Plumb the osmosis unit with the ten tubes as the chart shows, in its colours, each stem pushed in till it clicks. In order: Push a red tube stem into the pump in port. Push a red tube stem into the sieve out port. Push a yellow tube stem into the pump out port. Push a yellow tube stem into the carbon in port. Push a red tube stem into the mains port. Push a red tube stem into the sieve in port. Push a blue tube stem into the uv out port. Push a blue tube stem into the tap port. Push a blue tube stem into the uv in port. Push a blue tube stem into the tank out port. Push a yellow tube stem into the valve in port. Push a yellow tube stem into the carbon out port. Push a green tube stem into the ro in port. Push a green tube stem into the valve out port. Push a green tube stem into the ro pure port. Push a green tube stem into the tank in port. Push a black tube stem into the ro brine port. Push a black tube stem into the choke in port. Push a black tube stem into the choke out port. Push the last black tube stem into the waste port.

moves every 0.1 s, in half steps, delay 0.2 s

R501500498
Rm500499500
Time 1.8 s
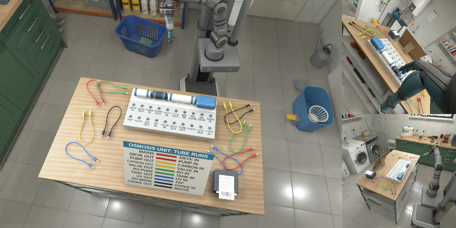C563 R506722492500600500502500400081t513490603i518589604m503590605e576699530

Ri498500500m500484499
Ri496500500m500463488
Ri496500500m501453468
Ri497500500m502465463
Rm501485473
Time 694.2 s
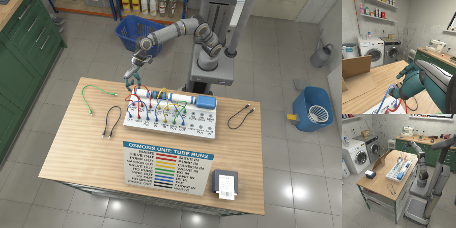C563 R455718400523577440408497461017t512519604i513561605m505536562e534693478

R450508523482508491500
R474504511
hold
hold
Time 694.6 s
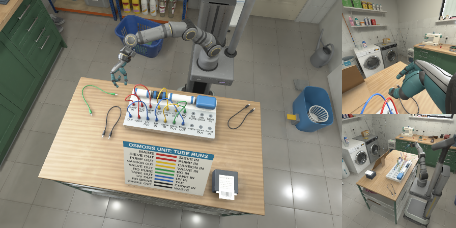C563 R441720407526565428406500467017t512519604i513561605m505536562e526700479

hold
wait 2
R503500497
hold
hold
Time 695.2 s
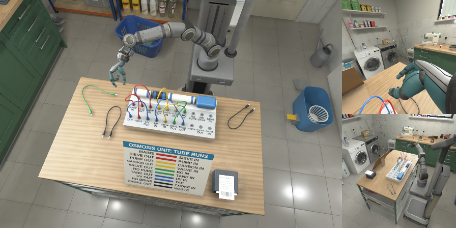C563 R441720407525564428406500467017t512519604i513561605m505536562e526700479

R501498498
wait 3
B500496500
B500486500
B500472500
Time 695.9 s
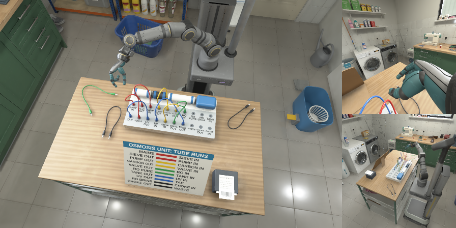C563 R441720406525564428406500467017t512519604i513561605m505536562e526700479

R494502500501500498500 B500459501
B499448501
B499440501
B499434501
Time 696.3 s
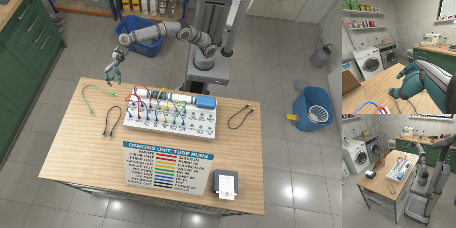C563 R430719408525564428406500467017t512519604i513561605m505536562e511700482

B500431501
B499430501
B499434501
B499440501
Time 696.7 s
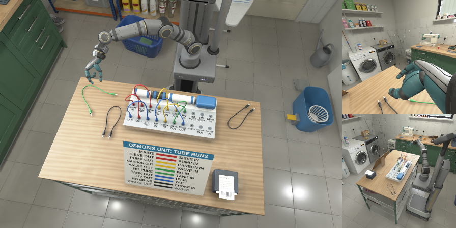C563 R404720412526564428406501467017t512519604i513561605m505536562e485700486

B500450501
B500461501
B500474501
B500487500
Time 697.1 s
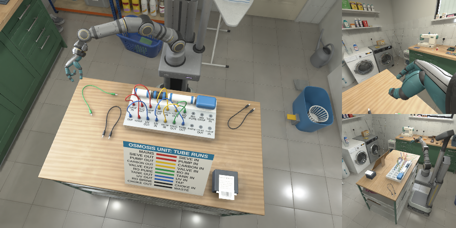C563 R381720415526564428406501466017t512519604i513561605m505536562e465700489

hold
hold
hold
hold
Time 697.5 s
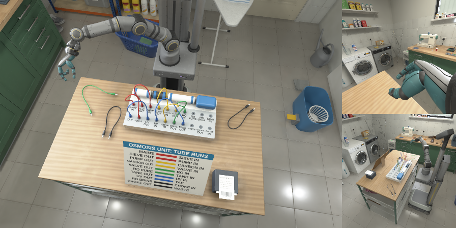C563 R377720416526564428406501466017t512519604i513561605m505536562e461700489

hold
hold
R508520502
R517546505498500501500
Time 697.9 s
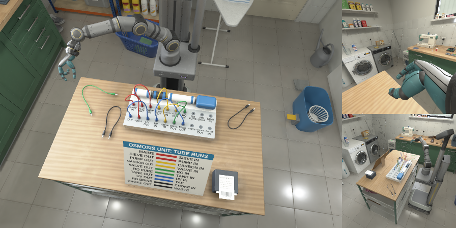C563 R377720416526564428406501466017t512519604i513561605m505536562e461700489

R526580510491498504500
R532604511484496506500
R529622508480498505500
R522630502482500505500
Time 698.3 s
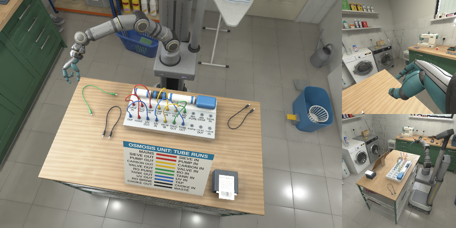C563 R381731417526561425406497465017t512519604i513561605m505536562e464696493

R509632490
R495632482
R480630474507502498500
R472624473516502496500
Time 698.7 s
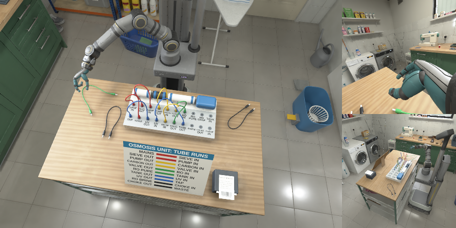C563 R383754416524555420406492466017t512519604i513561605m505536562e459700498

R476612476521502493500
R483596485520502495500
R494574492513502498500
R499556498
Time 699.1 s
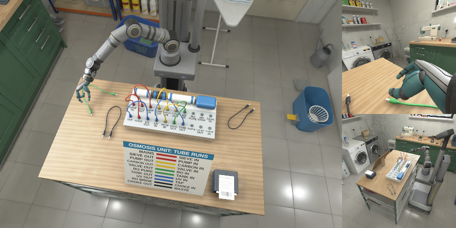C563 R379775413526562426406499466017t512519604i513561605m505536562e451712492

R500532500
R500514500
hold
hold
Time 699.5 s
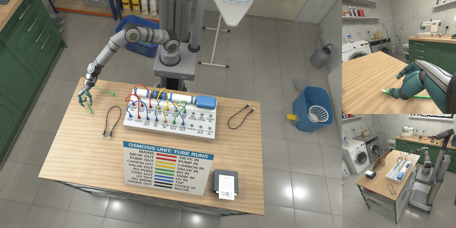C563 R379782412525564428406500467017t512519604i513561605m505536562e450715491

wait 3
R500498500
hold
hold
R499518496501492498500
R499538489501484498500
R504550478501484498500
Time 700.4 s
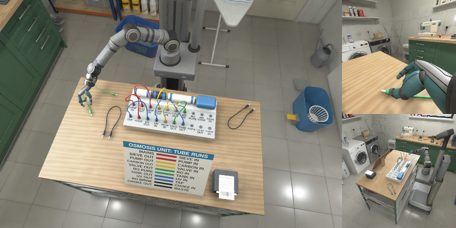C563 R379783412526564428406500466017t512519604i513561605m505536562e449716491

R508548473500490500500
R511538476
R509532484
R504522493
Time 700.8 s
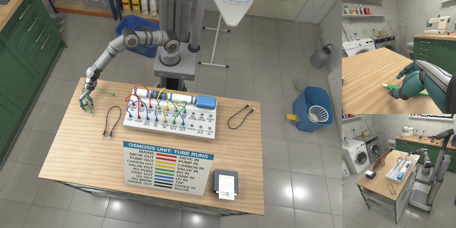C563 R380791409532564430409501459017t512519604i513561605m505536562e447724488

R501516496
hold
hold
hold
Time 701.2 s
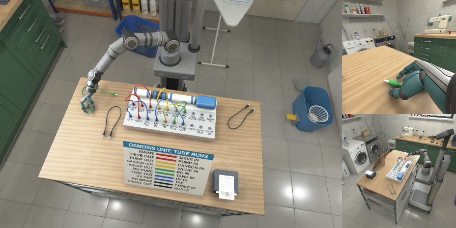C563 R380794408532564430409500459017t513518604i513560605m505536562e446726487

Rt500504500i500496500
hold
Rt499504500i500495500
Rt499504500i500495500
Rt499504500i500495500
Rt499504500i500494500
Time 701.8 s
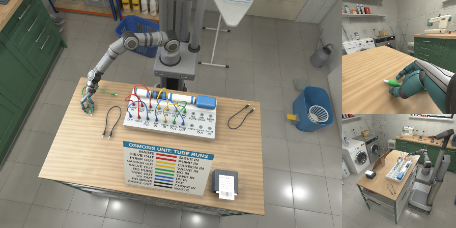C563 R380794408531564430409500459012t514522604i513558606m505536562e446726487

Rt499504500i500494500
Rt499504500i500493500
Rt499505500i500493500
Rt499505500i500492499
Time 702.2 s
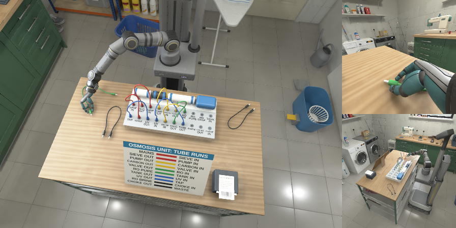C563 R380794408531564430409500459006t514526605i513553606m505536562e446726487

Rt500505498i501492497
Rt501513495i503484493m500500498
Rt501522491i504478489m500500497
Rt501524490i503477489
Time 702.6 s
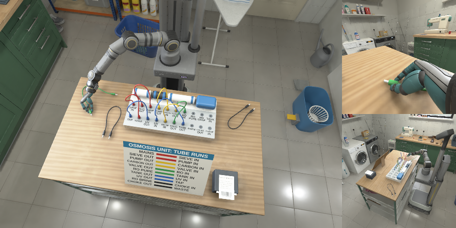C563 R380794408531564430409500459003t514527605i513549606m505536562e446726487

Rm501500497
Rt501523491i503478490
Rm500500497
hold
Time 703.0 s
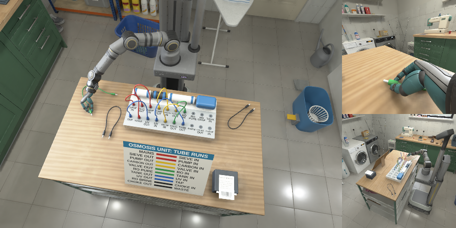C563 R380794408532564430409500459002t514528604i515548606m505536558e446726487

hold
R502488501498502499500i504478489m500500498
R502472501496502499500
R504446501492504498500t502520492i504481491m500500498
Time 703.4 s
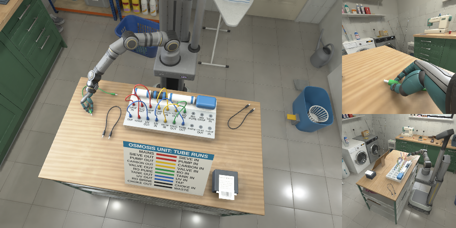C563 R380794408532564430409500459002t514528604i514548606m505536556e446726487

R506426502490504497500t501513495i502487495m500501498
R507410504488504497500t501511496i502490496
R509398505487504496500
R510392507487504494500
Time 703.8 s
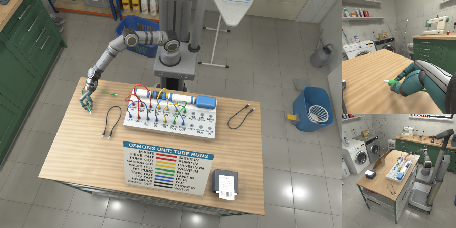C563 R381785408531560426408500462003t513528604i513548606m505537553e448718490

R512390508487504494500t501511497
R514392510487504494500
R516392511487506496500
R516392511487506496500
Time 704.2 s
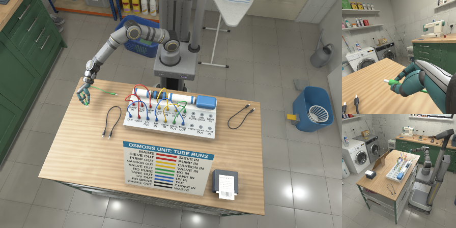C563 R382766409530553421407500464003t513528604i514549605m505537553e453708494

R517392513488504497500
R517392515488504497500
R518392516489504495500
R518392516487504494500
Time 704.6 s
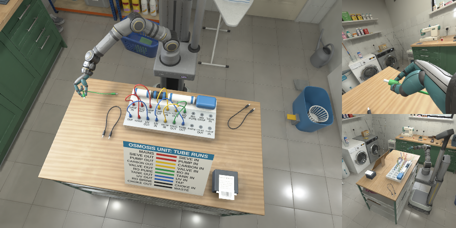C563 R385746411529546416405499467003t513528604i514549605m505537553e461698497

R518392516487504496500
R517394515487504496500
R519394514488504497500
R521394514488504497500
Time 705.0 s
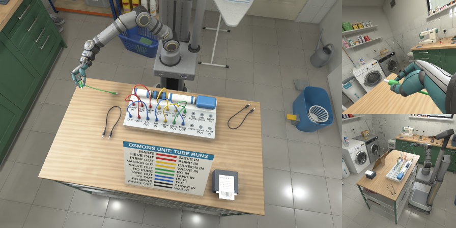C563 R388727414527539412405499470003t513528604i514549605m505537553e469691499

R523394515488504497500
R524394517492506498500
R526394518
R529392516500506500500
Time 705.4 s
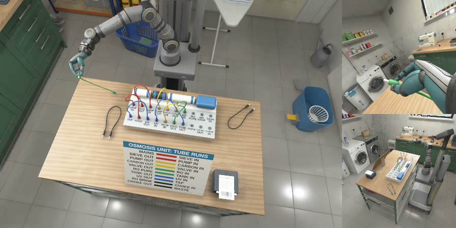C563 R392708417525532409404499473003t513528604i514549605m505537553e476687500

R531394515500504500500
R531394517500506500500t502513496i501488496
R532396518500506500500t502512497i501489497
R532394519500506500500
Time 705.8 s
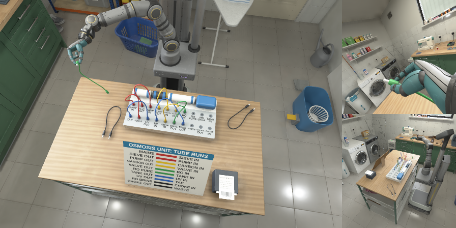C563 R396689420522531408403499476003t513528604i514549605m505537553e484683501

R532398518500504500500
R529406516500504500500
R523422513500504500500t502513495i502486494
R520438510t502515494i503483493
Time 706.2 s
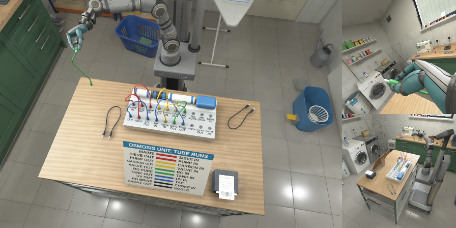C563 R402671424519531407402500479003t513528605i513550606m505537553e488682502

R515454506500502500500t502513496i502486495
R507474504t502511496i502489496
hold
R499498498
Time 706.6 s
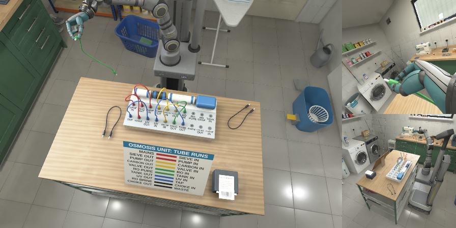C563 R405660426518531407402500481003t514528604i513549606m505537553e489682501

hold
hold
R501500498
hold
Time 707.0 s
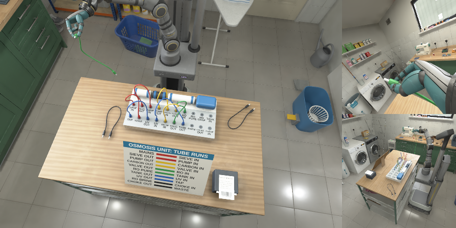C563 R405660426518531407402500481003t514528604i513549606m505537553e488682501

hold
hold
Rt500511497
hold
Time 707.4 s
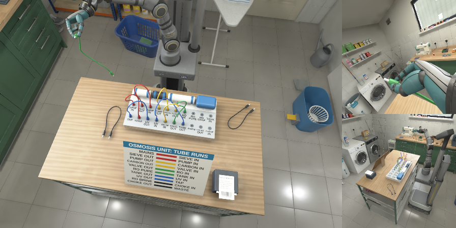C563 R406660426518531407402500481003t514528604i513549606m505537553e488682501

hold
hold
hold
hold
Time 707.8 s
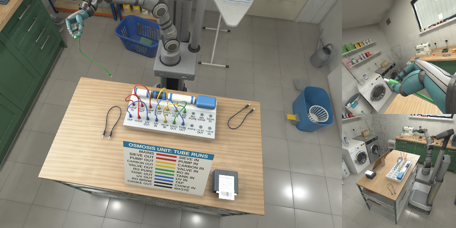C563 R406660426518531407402500481003t514528604i513549606m505537553e488682501

hold
hold
hold
hold
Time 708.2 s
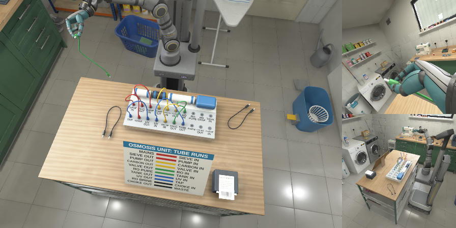C563 R406660426518531407402500481003t514528604i513549606m505537553e488682501

hold
hold
hold
hold
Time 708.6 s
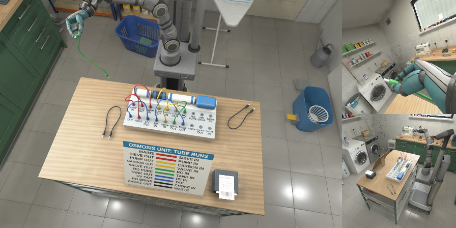C563 R406660426518531407402500481003t513528604i513549606m505537553e488682501

hold
hold
hold
hold
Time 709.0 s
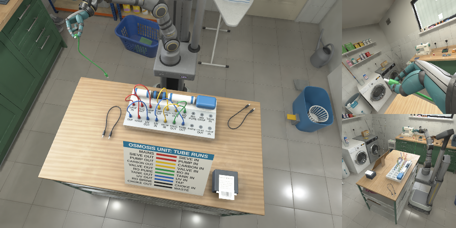C563 R406660426518531407402500481003t513528604i513549606m505537553e488682501

hold
hold
hold
hold
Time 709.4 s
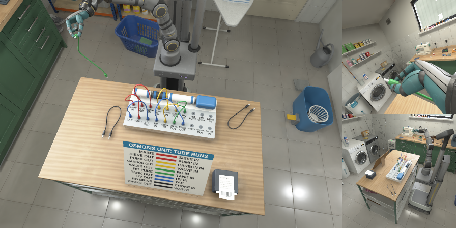C563 R406660426518531407402500481003t513528604i513549606m505537553e488682501

hold
hold
hold
hold
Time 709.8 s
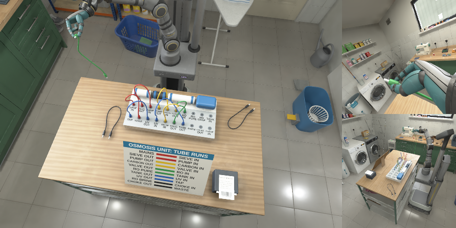C563 R406660426518531407402500481003t513528604i513549606m505537553e488682501

hold
hold
hold
hold
hold
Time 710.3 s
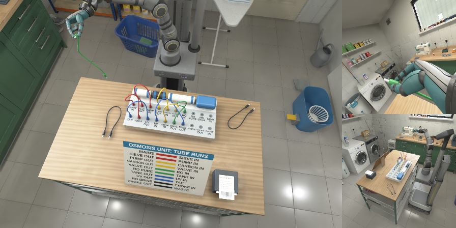C563 R406660426518531407402500481003t513528604i513549606m505537553e488682501

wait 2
B500503500
B500510500
B500520500
B500531500
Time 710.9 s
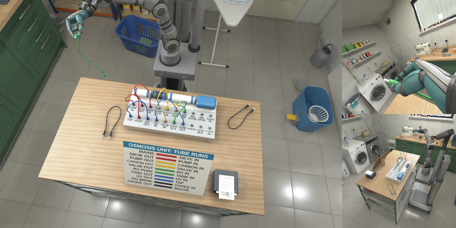C563 R406660426518531407402500481003t513528604i513549606m505537553e490682501

B501541499
B501550499
B501558499
R503500497500502500500 B500565500
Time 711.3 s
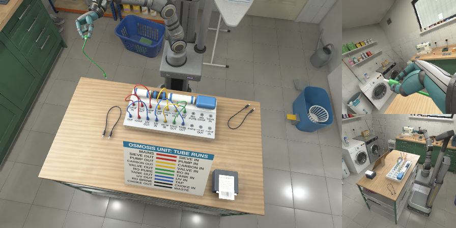C563 R421660424518531407402500481003t513528604i513549606m505537553e505682499

B501570500
B501573499
B501574499
B500575499
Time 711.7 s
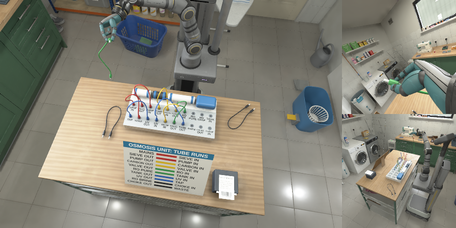C563 R448660420517531406402500482003t513528604i513549606m505537553e532682495

B501574499
B501571499
B501566500
R496500499 B500559500
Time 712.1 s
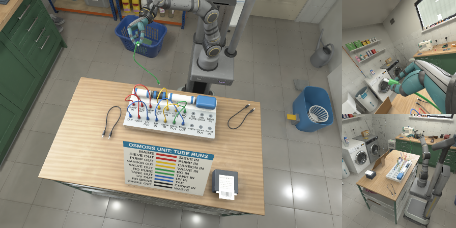C563 R477659415516531406402500483003t513528604i513549606m505537553e560682490

B500552499
B500543499
B501534500
Rt502512496i501490497 B501524500
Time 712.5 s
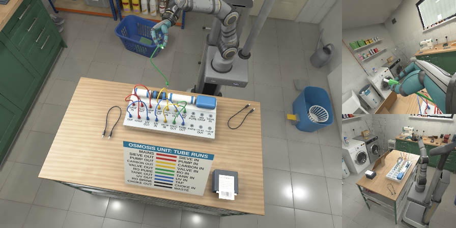C563 R498659412516531406401500483003t513528604i513549606m505537553e581682487

B500513500
hold
hold
Rt502510497i502488496
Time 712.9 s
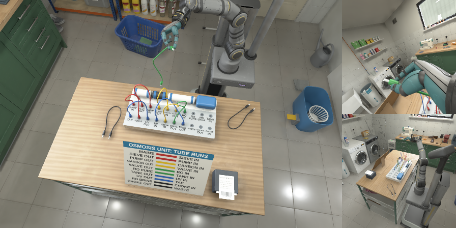C563 R504659411516531406402500483002t513529604i513550606m505537553e588682486

hold
hold
hold
hold
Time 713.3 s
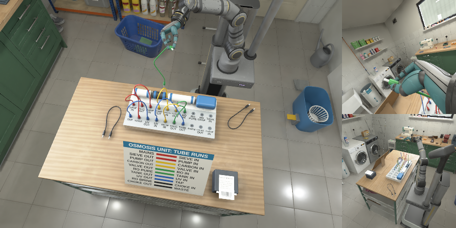C563 R504659411516531406402500483003t514528604i513550606m505537553e588682486

hold
R513496491500504500500
R530494482500508500500
R552488469500514500500
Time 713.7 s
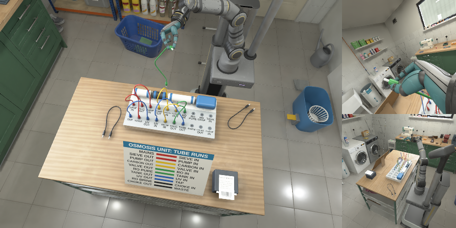C563 R504659411516531406401500483003t514528604i513550606m505537553e588682486

R569486461500518500500
R582482453500524500500
R594482446500526500500t500512496i502487495
R600482441500528500500
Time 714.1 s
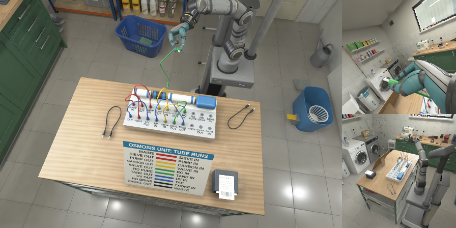C563 R514657405506531405400500493003t514528604i513550606m505537553e599680487

R600484439502528501500t501514495i503485494
R596490434500528500500t502516494i503483493
R593500429500528500500t501510497i502489496
R586514423500530500500e518504474
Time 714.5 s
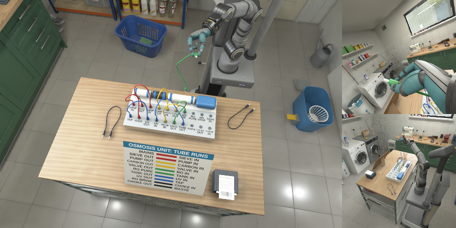C563 R532655395490531406401500510002t513529604i513549606m505537553e609680488

R577528420502532501500
R559536425502530499500
R545532436498526499500e399502475
R536526448496524501500e378512461
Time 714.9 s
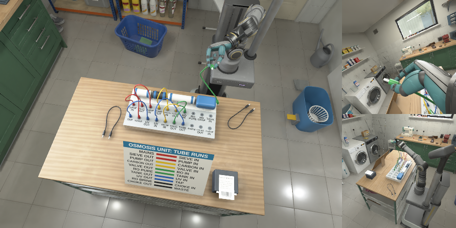C563 R545659381473533409404500528003t513528604i514549606m505537553e608680483

R534530445496522501500t501512496i501488496e402524437
R531538440498524501500t502514495i502485495e437532415
R526540445499520502500t502517494i503483494e469532418
R521532456499516502500t502515495i503484494e486526434
